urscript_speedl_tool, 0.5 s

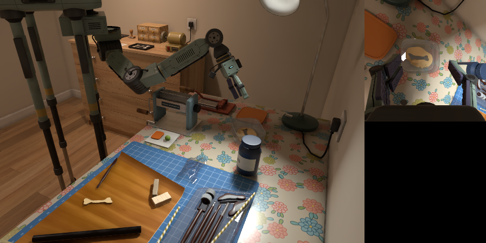R 240 412 941, 47 83 -30, 3 -36 -93, 90. Camera 582, 0 49 87, 100 -1 0

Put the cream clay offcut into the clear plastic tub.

halt
